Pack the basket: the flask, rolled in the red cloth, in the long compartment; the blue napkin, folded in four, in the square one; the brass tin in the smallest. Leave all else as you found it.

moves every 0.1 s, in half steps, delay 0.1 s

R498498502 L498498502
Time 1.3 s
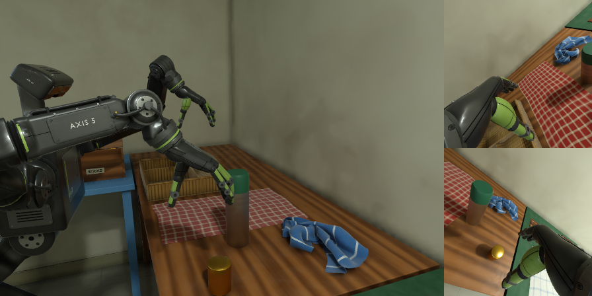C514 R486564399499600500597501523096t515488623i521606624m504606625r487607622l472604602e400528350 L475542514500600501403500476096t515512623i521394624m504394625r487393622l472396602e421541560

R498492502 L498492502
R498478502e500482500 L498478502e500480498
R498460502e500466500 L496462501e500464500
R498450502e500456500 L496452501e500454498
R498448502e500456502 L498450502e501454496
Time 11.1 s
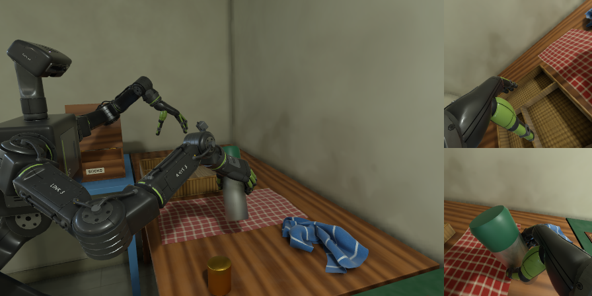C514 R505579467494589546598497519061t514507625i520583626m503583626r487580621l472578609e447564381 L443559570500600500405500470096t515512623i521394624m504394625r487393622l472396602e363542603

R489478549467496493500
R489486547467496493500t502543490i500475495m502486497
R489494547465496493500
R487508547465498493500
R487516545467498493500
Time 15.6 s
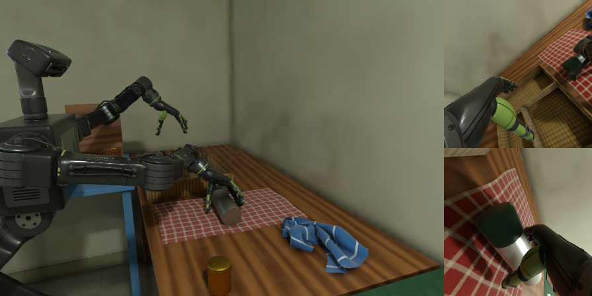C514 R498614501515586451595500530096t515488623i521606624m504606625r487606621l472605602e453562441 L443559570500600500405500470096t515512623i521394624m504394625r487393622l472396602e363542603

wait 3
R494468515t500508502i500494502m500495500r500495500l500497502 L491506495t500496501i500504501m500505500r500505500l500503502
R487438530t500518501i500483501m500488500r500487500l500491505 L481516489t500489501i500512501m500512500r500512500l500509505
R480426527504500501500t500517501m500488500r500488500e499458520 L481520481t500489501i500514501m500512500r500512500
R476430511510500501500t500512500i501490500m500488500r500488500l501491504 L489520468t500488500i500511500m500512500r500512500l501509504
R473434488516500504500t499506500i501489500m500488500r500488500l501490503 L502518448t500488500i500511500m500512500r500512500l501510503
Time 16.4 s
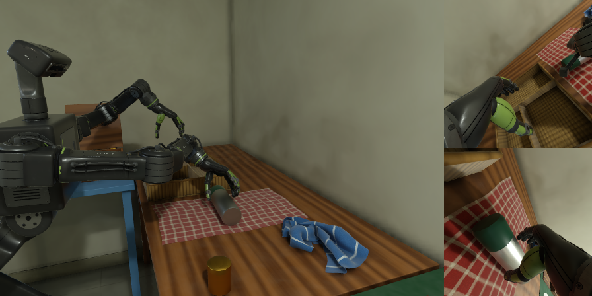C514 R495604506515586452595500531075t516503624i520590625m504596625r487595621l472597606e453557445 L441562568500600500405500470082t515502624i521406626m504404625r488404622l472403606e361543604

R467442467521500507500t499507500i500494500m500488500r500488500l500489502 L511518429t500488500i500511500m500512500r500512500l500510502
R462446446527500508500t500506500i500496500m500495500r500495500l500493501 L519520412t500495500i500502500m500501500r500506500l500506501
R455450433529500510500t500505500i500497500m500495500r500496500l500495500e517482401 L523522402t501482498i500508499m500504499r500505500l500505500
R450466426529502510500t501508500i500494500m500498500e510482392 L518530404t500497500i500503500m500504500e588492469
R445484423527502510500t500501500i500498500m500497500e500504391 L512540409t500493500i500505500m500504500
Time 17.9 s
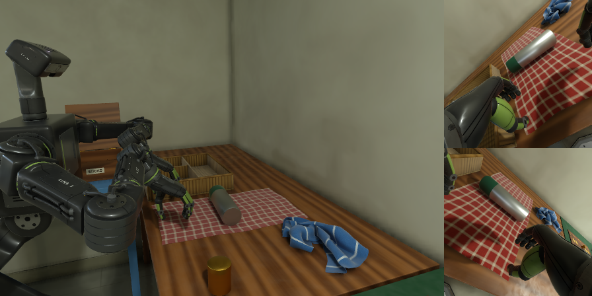C514 R460603462500600500595499531050t515514624i521579625m504579625r487580621l473582609e446565379 L443602513500600500405500470050t515486624i521421625m504421625r488420622l473418609e408557581

hold
hold
R502526500 L496524497
R506552503 L494552499e497524495
R506558501 L494558499
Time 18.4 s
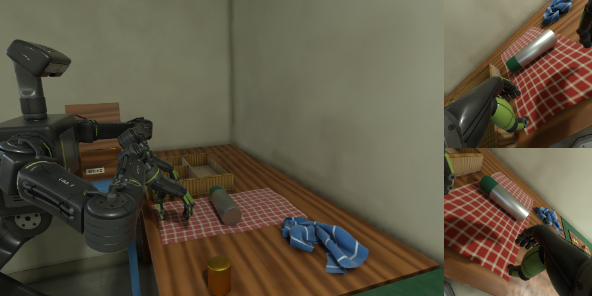C514 R460607463500600500595500530050t515514624i521579625m504579625r487580621l473582609e445567378 L443606513500600500405500470050t515486624i521421625m504421625r488420622l473418609e408560582

R502548500 L496548499
R500540500e494514499 L496542499
R500532502 L498534500
R500518500 L498518500
Rt500501500
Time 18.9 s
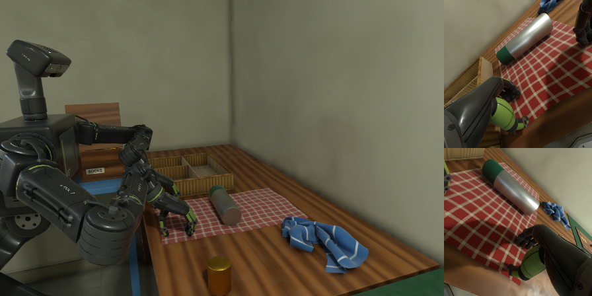C514 R461618463500600500595500531050t515514624i521579625m504579625r487580621l473582609e443571378 L443618513500600500405500470050t515486624i521421625m504421625r488420622l473418609e407565581

hold
Ri500501500
hold
Rt500502500 L500504500
Rm499501501
hold
Ri500501500m499501501
Rt501502501 Lt500500501m500499501
hold
Rt501507500i500494500m500495500r500494500l500494500 Lt500494500i500506500m500505500r500506500l500505500
R502508500t501512500i500488500m500488500r500488500l500488500 L502506502t500488500i500512500m500512500r500512500l500511500
R504508501i500488500m500488500r500488500l500488500 L506506503i500512500m500512500r500512500l500511500
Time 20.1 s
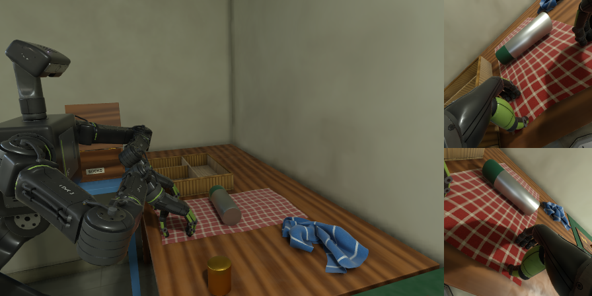C514 R461617463500600500595500531047t515515625i521576625m504577625r487577622l473578609e443571378 L443618513500600500405500470046t514485625i521424625m504423625r488424622l473421609e406566581

R508508501t500512500m500489500r500493500l500494500 L509506505t501488500i500510500m500511500r500505500l500510500
R512508502t500506500i500495500m500494500r500495500l500495500 L511506506t501495500i500505500m500506500r500505500l500505500
R510508501t500504499i500498500m501498499r500494500l500494500 L509506505t501494500m500504500l500503500
Rt501513497i500493499m501496499r500493500l500493500 Lt501495499i500502500r500508500l500506500
Rt502520494i500490497m500495498l500495500 Lt501487497i500505499m500503499r500507500l500506500
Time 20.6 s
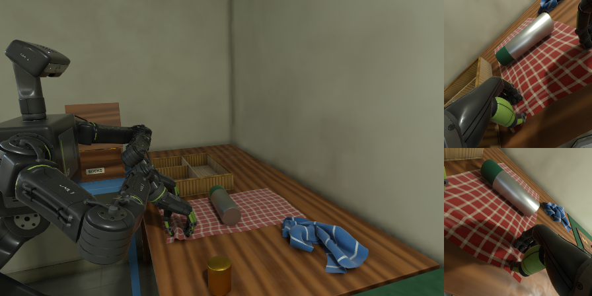C514 R463617464500600500595500531027t515523625i521565625m504565625r487563622l472565609e444571379 L445618513500600499404500470025t514476625i521436625m504436626r488435622l472433609e406565582

Rt502520494i499490497m500495498r500497500 Lt502481494i500509497m500505498l500506500
Rt501512497m500496499r500498500l500498500 Lt502483495i500509497m500505498r500503500
Rt500504499 Lt501492498i500505499
Rt500501500m500498500r500498500l500498500 Lt500499500i500502500m500501500
Rt500501500r500497500l500498500 Lm500501500r500501500l500501500
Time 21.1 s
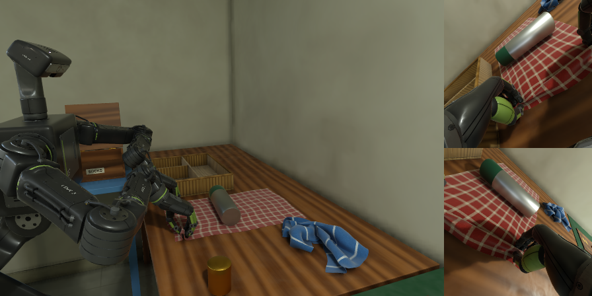C514 R464618464500600500595499531001t517543620i520557623m504559623r487558622l472560609e444571379 L445618514501600500405500470002t516459621i521443624m504441623r488442622l472441609e406565582

Rt500500501i500496500l500498500 Lt500499500m500502501r500502500l500502500
Rl500498500
Rm500498501r500499500 Li500503500r500502500
Ri500496499r500498500l500498500 Lt500498500l500501500
Rm500498500l500498500 Lm500502500l500501500
Rt500502500i500495499m500498500r500498500 L496502499t500497500i499503499r500502500l500502500
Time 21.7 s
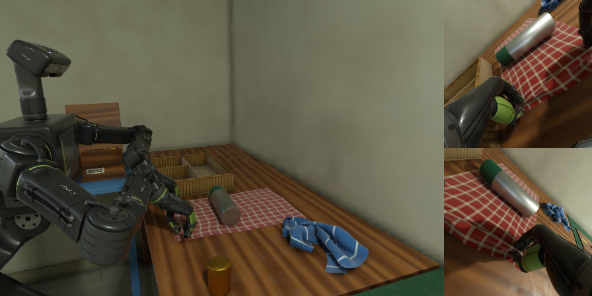C514 R464618464501600501595499531000t516541621i520556624m504557624r487555622l472557609e443571379 L445618514501600500405501470002t516460622i521444624m504442624r488445622l472443609e406565582

R494502497 L496500499i499504499
R494500497m500498500r500499500l500499500 L496498499t500497499m500503499
R496498497t500503499m500497499r500498500l500498500 Lt501496499i500505499r500501500l501501500
Ri500495498 L496496501r500501500l500501500
R496498499
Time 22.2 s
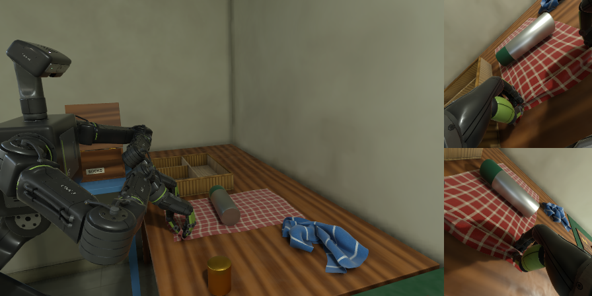C514 R464618464500600500595500531000t517541622i521556625m504556625r487552622l472554609e443571378 L445618514500600500405500470001t516460622i521444625m504443624r488447622l472445609e406565582

Lm500503500r500501500l500501500
Lr500501500l500501500
Lt500495498i500506498
Lm500503499r500501500l500501500
R500494500 L498496500
R504480501 L502480500
R508464503 L508464501e506474501
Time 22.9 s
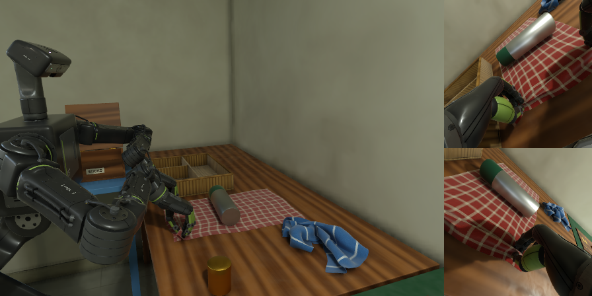C514 R464616464500600500595500531000t517541622i521555624m504556624r487552622l472554609e444570379 L445616514500600500405500470000t516460622i522445625m504445625r488449622l472447609e406564582

R508458503 L510458503
R508462503 L508462503
R506476503 L504478503
hold
hold
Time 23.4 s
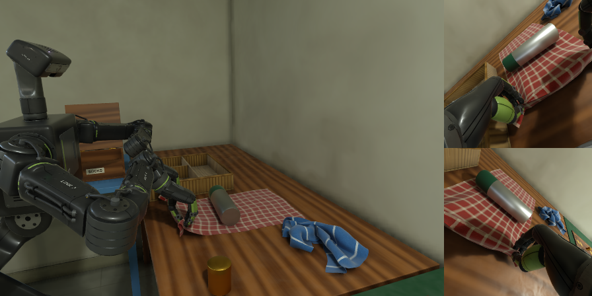C514 R466609465500600500595500531000t517541622i521555624m504554624r487551622l472554609e446567380 L447609515500600500405500470000t516459622i521445625m504446624r488449622l472447609e407560582

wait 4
R498500500
hold
R498498500
L498496500
hold
R502492502 L504490501
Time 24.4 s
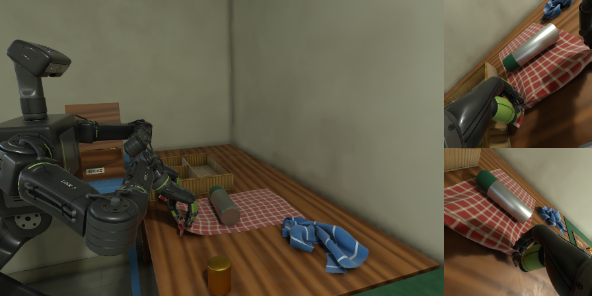C514 R466609465500600500595500531000t517541622i521555624m504554624r487551622l472554609e445567380 L447609515500600500405500470000t516459622i521445625m504446624r488449622l472447609e407560582

R515466506 L519466507
R531440511 L537440512
R539428512e518458515 L544426515
R539430512 L546426515
R542434514 L548434515
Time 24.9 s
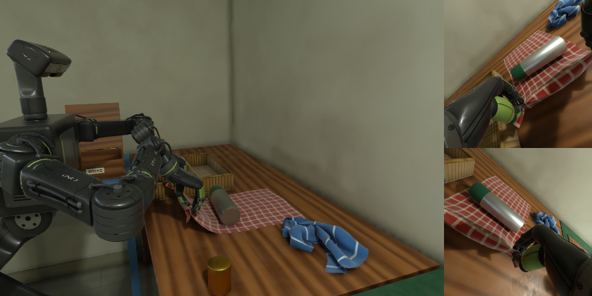C514 R474595467500600500595500530000t517541622i521555624m504554624r487551622l472554609e449559383 L457594518500600500405500470000t516460622i521445625m504446624r488449622l472447609e408551583

R548444515 L553442514
R558456517 L560454517
R564468520 L568468520
R571480523 L573480523e512486486
R573490523 L573490523e515490484
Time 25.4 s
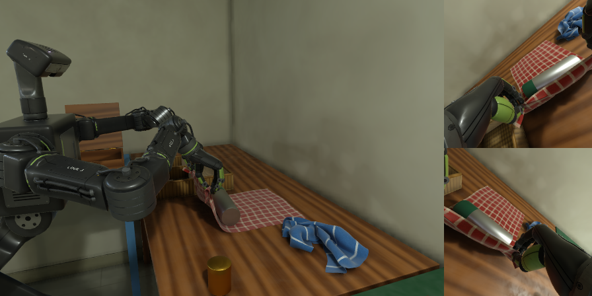C514 R489585472499600500595501531000t517541622i521555624m504554624r487551622l472554609e452555389 L473584522500600500405500470000t516460622i521445625m504446624r488449622l472447609e410547581

R570502521 L570504521e515502484
R566514520 L566516520e517506480
R560526517 L560526519
R556532516e507506531 L556530516
R554536516e505508531 L552536516
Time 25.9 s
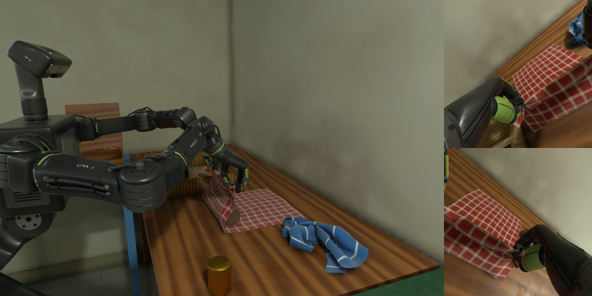C514 R509589479499600500595501531000t517541622i521555624m504554624r487551622l472554609e456555401 L493589529500600500405499470000t516460622i521445625m504446624r488449622l472447609e415548576

R552538516 L552538516
R550542516 L550540516
R547536513 L547536513
R525520506 L527520508
R506506501
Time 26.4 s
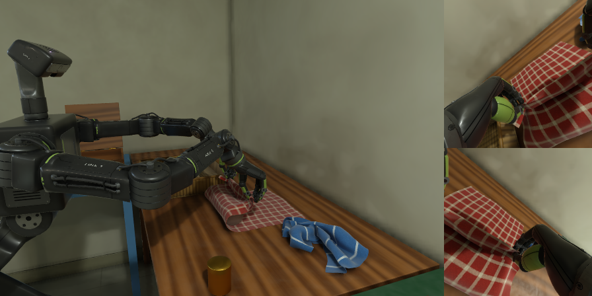C514 R521599482499600500595501531000t517541622i521555624m504554624r487551622l472554609e457558409 L505598533500600500405500470000t516460622i521445625m504446624r488449622l472447609e418552571

hold
hold
hold
hold
L500500498
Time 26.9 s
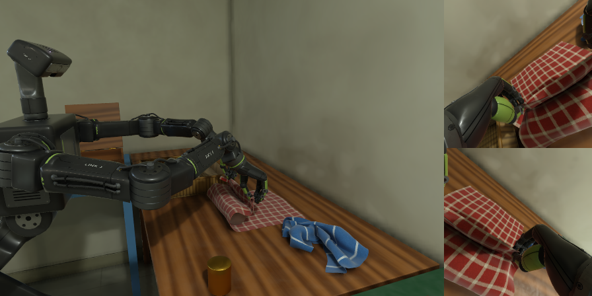C514 R522599482500600500595500531000t517541622i521555624m504554624r487551622l472554609e457559410 L505598533500600500405500470000t516460622i521445625m504446624r488449622l472447609e418552570

hold
hold
hold
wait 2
Ri500496499 Lt500495499
Rt499493502i500505501m500509502r499510502l499509502 Lt500505501i500495501m500492502r499491502l498491502
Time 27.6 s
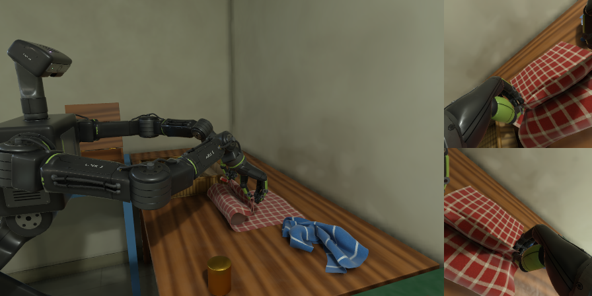C514 R522599482500600500595500531000t517541622i521555624m504554624r487551622l472554609e457559410 L506598533500600500405500470000t516460622i521445625m504446624r488449622l472447609e419552570

Rt498475504i500522503m500523503r499523502l498522503 Lt499523503i500477502m500477502r499477502l497477503
Rt499464502i500533501m500533501r499534500l500533500 Lt499536502i499470501m500466501r500467500l501470500
Rt499470500i500527499r501525499l503523498 Lt500531500i499472499r501476499l501476498
Rt500483499i500515498m500514499l502514497 Lt500517499m500485499l501486497
Rr501508499l501508497 Li500493499r500491498l501491497
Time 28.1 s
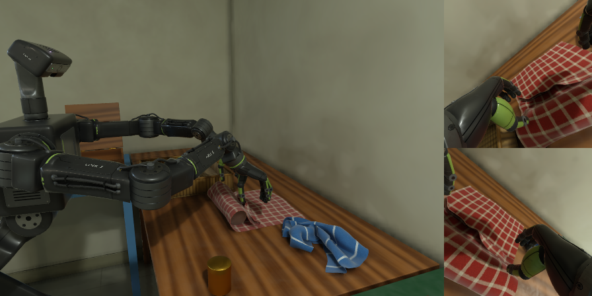C514 R522599482500600500595500531066t515507625i521587626m504587626r487586623l472586610e457559410 L506598533500600500405500470066t515493625i521414626m504412626r487416623l471415610e419552570

Rm500502500 Lt500502500l502494498
Rr500503499 Lr500495499
hold
hold
hold
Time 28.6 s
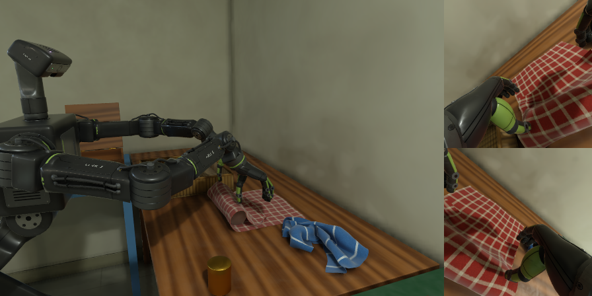C514 R522599482500600500595500531073t515502624i521591625m504590625r487591622l473589609e457559410 L506598533500600500405500470073t515497624i521410625m504409626r487409622l473407608e419552570

R498492500 L496492499
R495464495 L492464501
R487436490 L484436502
R475430480 L469430503
R464440470 L454442507
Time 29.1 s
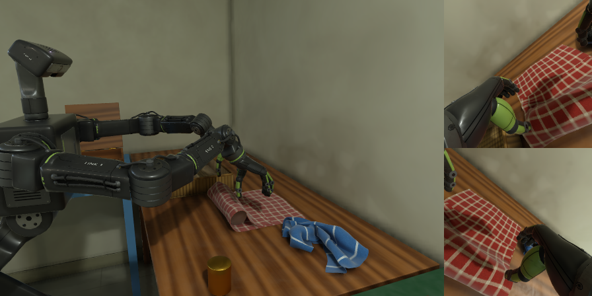C514 R521592481500600500595500531073t515503624i521591625m504590625r487591622l473589609e457556409 L504591533501600500405500470073t515497624i521410625m504409626r487409622l473407608e418549571

R454456457e490482446 L438456511
R443466449e484486433 L423466513
R430474441 L409474513
R423480434 L399480513e450488547
R421484432 L397484515e444490548
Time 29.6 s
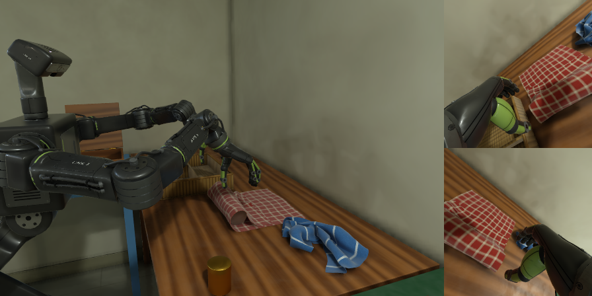C514 R508581469501600500595499530073t515503624i521591625m504590625r487591622l473589609e454552393 L486580535501600500405501470073t515497624i521410625m504409626r487409622l473407608e408545582

R427488436 L403486514e447492541
R453492461 L440492509
L479498503
hold
hold
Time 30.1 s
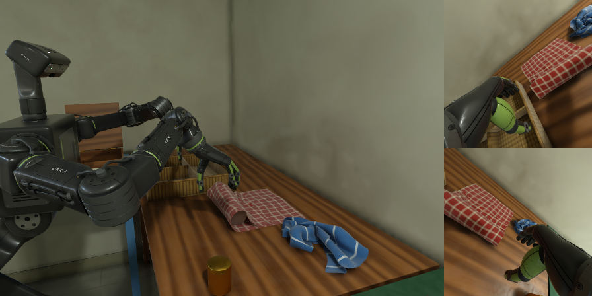C514 R493578456501600500595499530073t515503624i521591625m504590625r487591622l473589609e447552378 L467577538501600500405501470073t515497624i521410625m504409626r487409622l473407608e397543591

hold
hold
R496496499 L494494499
R496496497
hold
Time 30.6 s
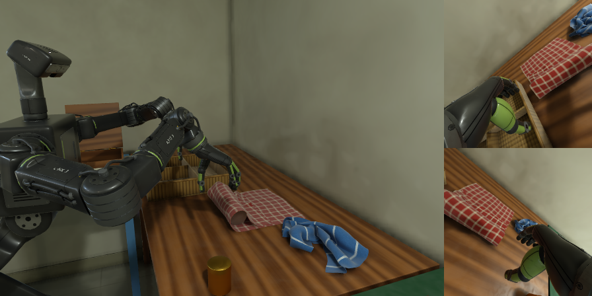C514 R494578457500600500595500531073t515503624i521591625m504590625r487591622l473589609e447552378 L467578538500600499405500470073t515497624i521410625m504409626r487409622l473407608e398543591

R498496500 L498498500
hold
hold
B503499501
B513496504
B526493508
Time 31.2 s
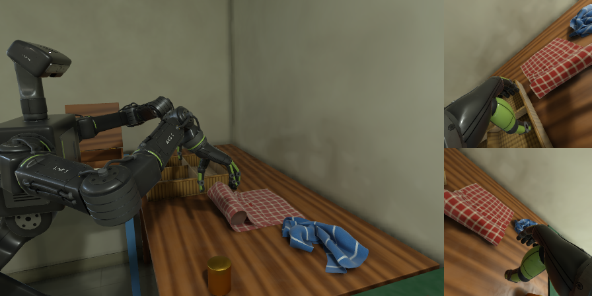C514 R493578457500600500595500531073t515503624i521591625m504590625r487591622l473589609e448552378 L467577538500600499405500470073t515497624i521410625m504409626r487409622l473407608e398543591

B538490512
B545488515
B549487516
B547487515
B541489513
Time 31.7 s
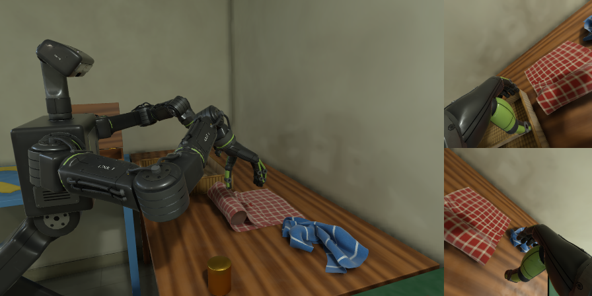C514 R516578463500600500594500535073t515503624i521591625m504590625r487591622l473589609e473552382 L486578542500600499406500465073t515497624i521410625m504409626r487409622l473407608e413543592

B531492511
B519495507
hold
hold
hold
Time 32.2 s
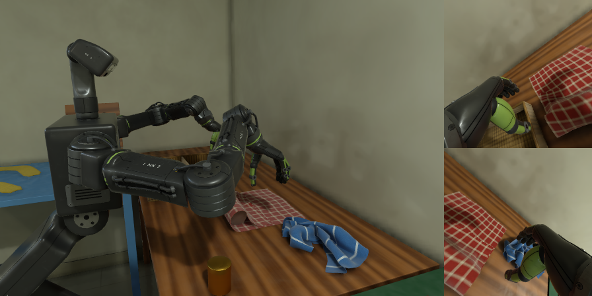C514 R531578467500600500592500538073t515503624i521591625m504590625r487591622l473589609e491551386 L498578546500600500407500462073t515497624i521410625m504409626r487409622l473407608e424543594

hold
hold
hold
hold
hold
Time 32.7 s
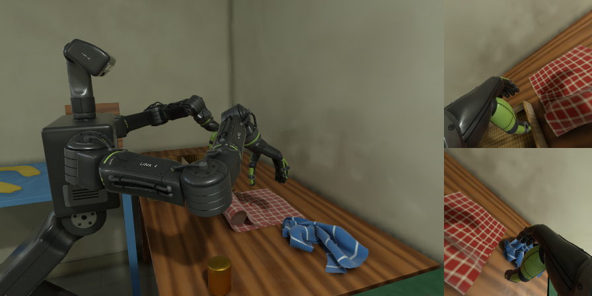C514 R530578467500600500592500538073t515503624i521591625m504590625r487591622l473589609e490552386 L498578546500600499407500462073t515497624i521410625m504409626r487409622l473407608e424543593

hold
hold
Rt502501500i500502500
Rt525516501i501512498m500508501r500503500
Rt550541490i502526492m500523501r499515499l498507498
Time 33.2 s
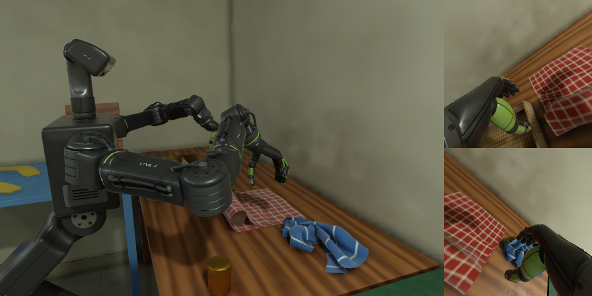C514 R530578467500600500593500538073t515503624i521591625m504590625r487591622l473589609e490552386 L498577546500600499407500462073t515497624i521410625m504409626r487409622l473407608e424543593

Rt553564472i504539482m500545490r498532493l494515493
Rt525575456i504537477m500546481r496539485l490526484
Rt491564459i503521485m500535478r496532482l489529477
Rt480537475i501509492r497520484l493518485
Rt484514492i501505494m501508493
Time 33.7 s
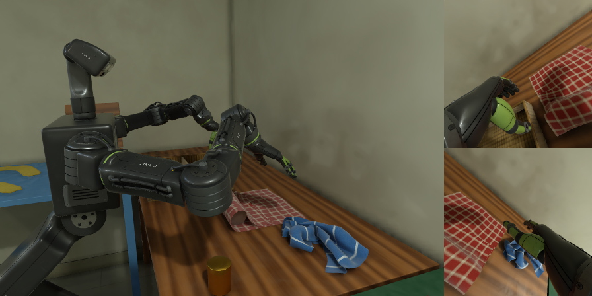C514 R530578467500600500592500538033t567596577i526639602m504649607r483637605l463617592e490552386 L498577546500600499407500462073t515497624i521410625m504409626r487409622l473407608e424543593

Rt493504499r500505494l499503497
R484506509501500496500m500501499l499500499
R450528529505502489500t498501501
R423548548506504483500t499500500r500501500l500499500
R413552556506504481500m500500499l499504495
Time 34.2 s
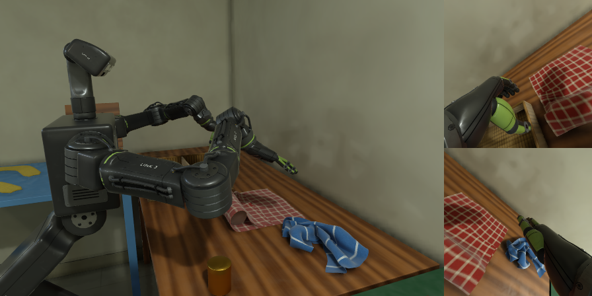C514 R523582471505600502593494537029t556604575i527643597m504652604r483644597l461618591e491555387 L498577546500600499407500462073t515497624i521410625m504409626r487409622l473407608e424543593

R411552557506504481500t500500499m500500499
R411554555505504481500t499501500m500499500
R413554556505504481500m500503496e519542578
R413554556506502481500t499501500
R414554554506502481500t501500500
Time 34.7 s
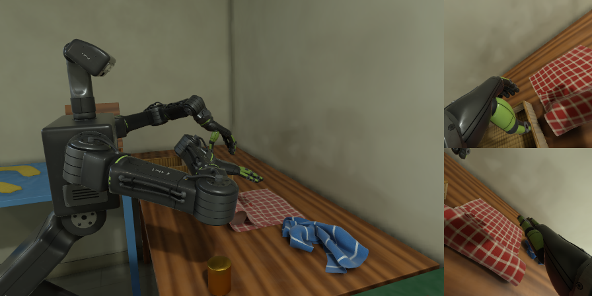C514 R503595485522597507592477533027t556604574i527643597m504649608r482645598l460621588e494565401 L498577546500600499407500462073t515497624i521410625m504409626r487409622l473407608e424543593

R416554552506504483500
R423554548506504485500e494530605
R437556541505502487500e508460609
R461556528504500491500t499500500e508430596
R483560512501502494500e501468558
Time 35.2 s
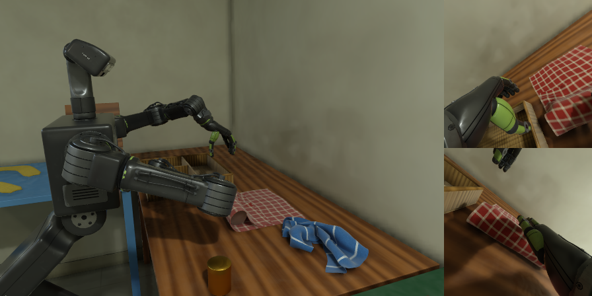C514 R481612500539591513587459528028t556604574i527643597m504650606r482645598l460621588e494567435 L497577546500600499407500462073t515497624i521410625m504409626r487409622l473407608e424543593

R507552506e494506519
R540528511m500499500e503498486
R570514518m501496504r500498502e511478472
R583510521i500497504m501498502r500497504e512474466
R583510521m501496504r500497503l501499501e510480467
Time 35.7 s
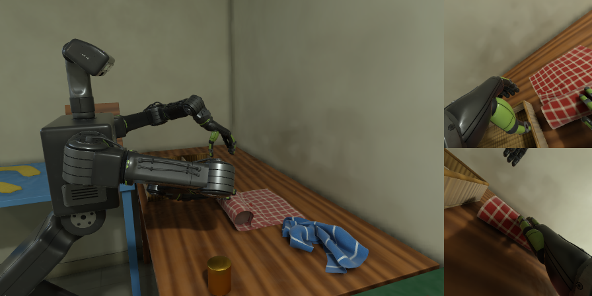C514 R488619504544589513585454526032t555604574i527645594m503656600r482647596l460622586e495565436 L497577546500600499407500462073t515497624i521410625m504409626r487409622l473407608e424543593

R581510521i500498503m502498501r500499501l501496504e509480471
R581510523i500499501m502499500l500499501e505488479
R581512521i500500499m501500498r500501499l501497503e504490482
R581514521t502498503i500501499m500501499l500501498e502494490
R581510521t503497505m499501499e501496496
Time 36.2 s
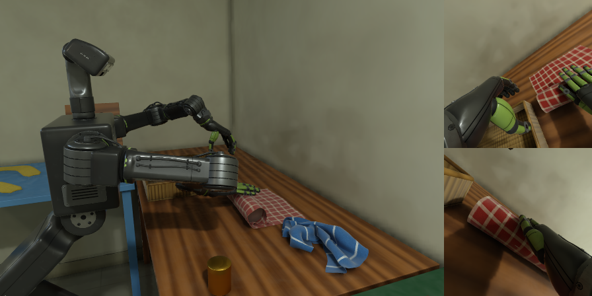C514 R511619511543590513585456527025t553606571i527642598m505650606r482644598l460622587e497560431 L497577546500600499407500462073t515497624i521410625m504409626r487409622l473407608e424543593

R582512519t503497504l500502495e500500500
R582512519m499502497l500502497e499498512
R582514519t502497504e497500520
R583516521m500502498
R564506517m500501498
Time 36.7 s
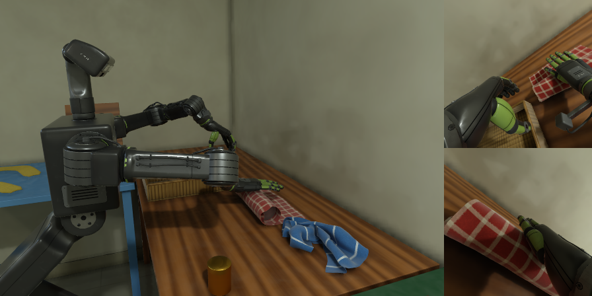C514 R535619519540591514587458527028t556603575i527643597m504649607r482645598l460623585e496557434 L497577546500600499407500462073t515497624i521410625m504409626r487409622l473407608e424543593

R524478503t502498501m500502498
R483454492t502499500m500502497
R457448484t499501499m500502497e506466483
R439464480t498502498m500502497
R423482476t498502498m500503496
